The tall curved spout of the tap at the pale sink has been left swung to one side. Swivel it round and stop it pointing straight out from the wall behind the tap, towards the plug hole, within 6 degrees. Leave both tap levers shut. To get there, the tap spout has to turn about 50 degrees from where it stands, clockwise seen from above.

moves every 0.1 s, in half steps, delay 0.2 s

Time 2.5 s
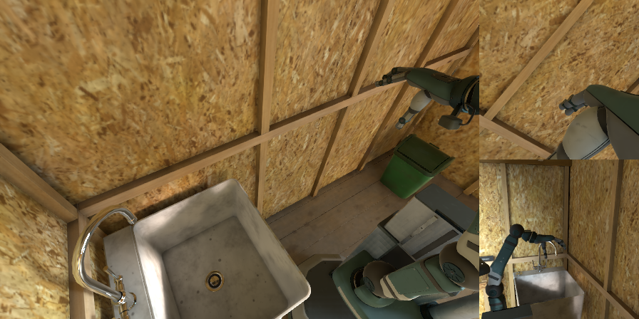C548 R589579368483588545477452585096t515488623i521606624m504606625e619630288

R500460500e500460500
R500460500e501460498
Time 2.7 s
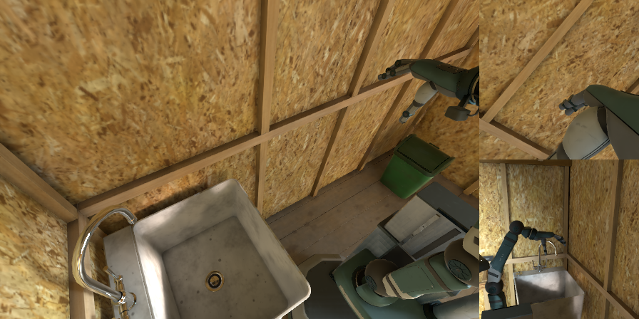C548 R589575368483588545477452585096t515488623i521606624m504606625e619625288

R500460500e501460498
R500460500e501460498
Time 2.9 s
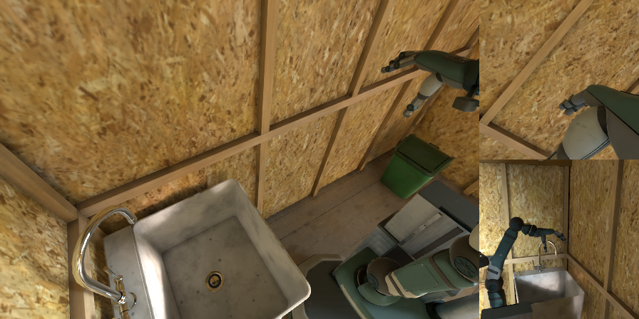C548 R589570368483588545477452585096t515488623i521606624m504606625e619621288

R500460500e501460498
R500460500e500460500
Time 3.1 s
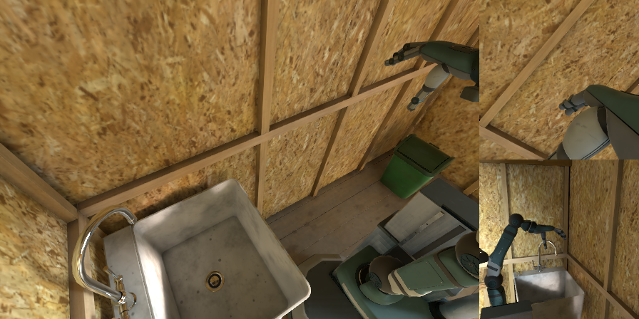C548 R589567368483588545477452585096t515488623i521606624m504606625e619616288

R500460500e500460500
R499464502e502460492
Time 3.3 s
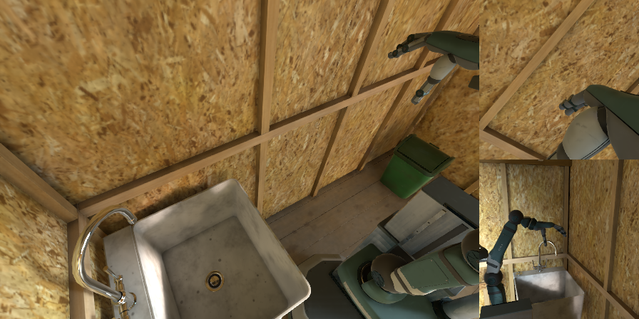C548 R589561368483588545477452585096t515488623i521606624m504606625e619612288

R500472500e507464481
R501482498e504476486
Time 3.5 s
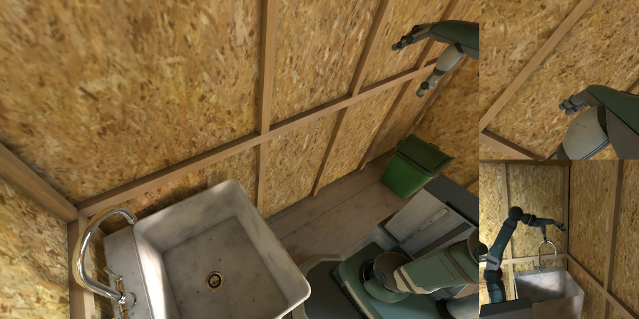C548 R589557368483588545477452585096t515488623i521606624m504606625e619607288

R500490500e502488497
hold
